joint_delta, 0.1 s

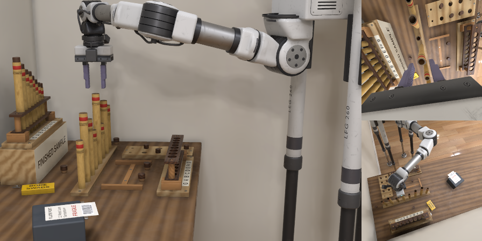R joints -5 106 92 80 74 90 34, 713 -346 1021, 0 -1 -100, -94 33 0, 39. Torso joints 655. Base. Camera 898 1299 1308, -26 -93 -24, -96 27 -1

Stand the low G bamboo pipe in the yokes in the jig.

R499486511506512486497500 B500500500
